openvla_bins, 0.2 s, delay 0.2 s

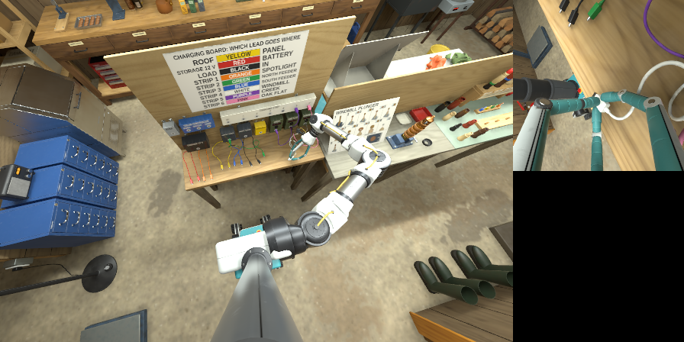R 230 -90 1130, -50 62 61, 65 -19 73, 7, tips 0 -4 196, 11 4 198, -13 4 199. Base. Camera 1048, -1 -37 -93

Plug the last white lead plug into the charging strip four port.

130 130 134 128 128 128 13 128 126 129 131 129 130 126 130 129 128 128 128
